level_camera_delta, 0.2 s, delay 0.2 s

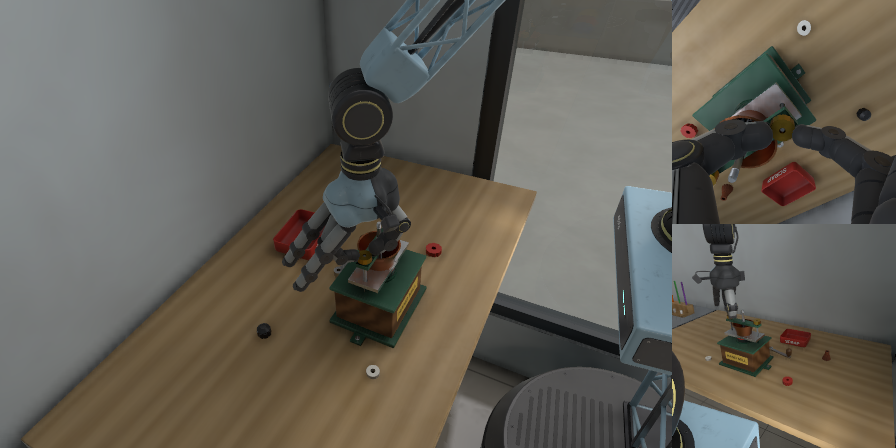R 13 577 616, 0 100 0, -93 0 -36, 18, tips 0 -23 158, 30 123 159, 0 18 160, -30 123 159. Camera 767, -4 63 77, 100 6 0

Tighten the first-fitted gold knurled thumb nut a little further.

R501500501500538500485t500514493i500487510m500478487r500487510
